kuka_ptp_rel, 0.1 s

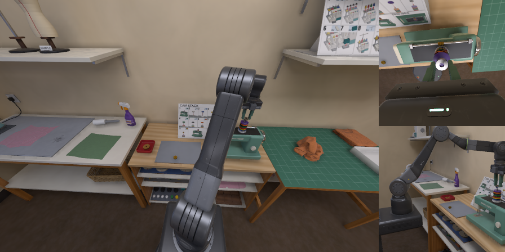R joints 24 46 50 0 84 -24, 612 -314 323, 0 0 -100, 1 -100 0, 31. Torso joints 482. Base. Camera -82 4 777, 79 5 -62, 7 -100 0

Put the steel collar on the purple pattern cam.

PTP_REL {A1 -0.06, A2 0.14, A3 0.24, A4 0.00, A5 -0.37, A6 0.06}
GRIP(0.0)
